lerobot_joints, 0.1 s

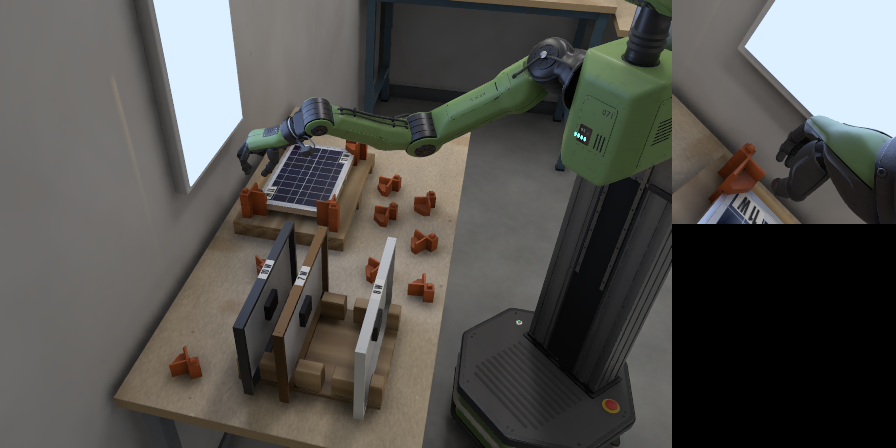R joints 39 33 76 -71 23, 649 -510 143, 14 -27 -95, 78 -56 27, 24, tips 15 27 124, 24 66 126, 6 67 126, -10 40 65. Torso joints 642. Base. Camera 1101 624 972, -39 -66 -64, -86 52 0
{"j1.pos": 38.5, "j2.pos": 33.4, "j3.pos": 75.6, "j4.pos": -70.6, "j5.pos": 23.2, "grip.pos": 25, "thumb_x.pos": 15.0, "thumb_y.pos": 27.4, "thumb_z.pos": 124.5, "index_x.pos": 23.8, "index_y.pos": 66.2, "index_z.pos": 125.8, "middle_x.pos": 6.3, "middle_y.pos": 66.5, "middle_z.pos": 125.5, "ring_x.pos": -9.8, "ring_y.pos": 40.3, "ring_z.pos": 64.8, "t1.pos": 641.9, "forward.pos": 0.0, "left.pos": 0.0, "turn_left.pos": 0.0}

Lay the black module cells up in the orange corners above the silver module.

{"j1.pos": 25.1, "j2.pos": 39.3, "j3.pos": 88.8, "j4.pos": -60.4, "j5.pos": 23.8, "grip.pos": 25, "thumb_x.pos": 15.0, "thumb_y.pos": 27.4, "thumb_z.pos": 124.5, "index_x.pos": 24.1, "index_y.pos": 66.5, "index_z.pos": 125.1, "middle_x.pos": 6.3, "middle_y.pos": 66.6, "middle_z.pos": 125.5, "ring_x.pos": -9.8, "ring_y.pos": 40.6, "ring_z.pos": 65.5, "t1.pos": 641.9, "forward.pos": 0.0, "left.pos": 0.0, "turn_left.pos": 0.0}
